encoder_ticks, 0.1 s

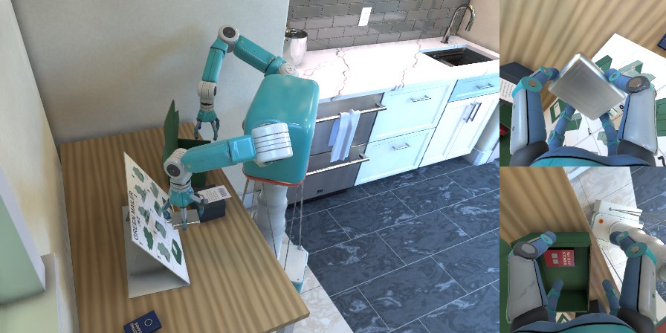R joints 112 36 -101 115 105 -61 -53, 346 -58 933, 0 0 -100, -83 56 0, 100, tips 0 -57 123, 57 0 123, 0 57 123, -57 0 124. L joints 36 136 -54 128 119 -61 -57, 239 517 991, -1 -1 -100, -45 89 0, 59, tips 0 51 123, 52 0 124, 0 -22 123, -44 0 124. Torso joints 421. Base. Camera -99 1305 1870, 13 -78 -62, -97 -22 7
3322,2462,894,3362,3237,1356,1449,100,0,-57,123,57,0,123,0,57,123,-57,0,124,2458,3592,1429,3501,3407,1358,1396,59,0,51,123,52,0,124,0,-22,123,-44,0,124,421,0,0,2048

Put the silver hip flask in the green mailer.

3323,2463,895,3362,3239,1355,1448,101,0,-57,123,57,0,123,0,57,123,-58,0,123,2414,3516,1585,3515,3385,1297,1522,45,1,31,121,25,0,121,7,1,111,-39,0,124,419,0,0,2048
